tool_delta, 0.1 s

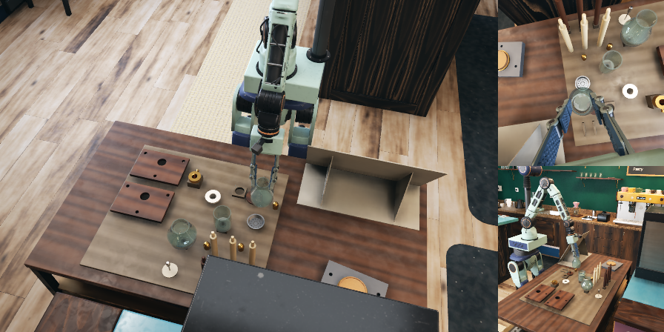R 59 1082 807, -5 96 -28, -99 -1 16, 43. Base. Camera 2060, 1 78 63, 100 -1 0

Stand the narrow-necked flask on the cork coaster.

R536457502501501499491 B500500500
